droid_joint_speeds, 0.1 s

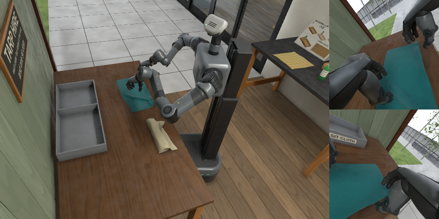R joints 21 73 -44 140 25 -88 100, 480 -236 101, 6 6 -100, 85 -52 2, 48, tips 17 15 123, 26 79 125, 6 79 124, -15 79 121. L joints 51 36 -60 112 41 -69 46, 530 -59 101, -7 -5 -100, -81 58 3, 49, tips 17 -14 124, 26 -79 124, 6 -79 125, -15 -79 121. Torso joints 625. Base. Camera 437 1238 1129, -7 -72 -69, -100 3 7

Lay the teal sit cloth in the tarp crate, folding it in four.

[0.41, -0.82, -0.29, -0.11, -0.10, -1.29, 0.85, 0.50, 0.000, 0.000, 0.000, 0.000, 0.000, 0.000, 0.000, 0.000, 0.000, 0.000, 0.000, 0.000, 0.48, -0.23, 0.09, -0.89, 1.21, 0.40, -1.65, 0.49, 0.000, 0.000, 0.000, 0.000, 0.000, 0.000, 0.000, 0.000, 0.000, 0.000, 0.000, 0.000, 0.000, 0.000, 0.000, 0.00]
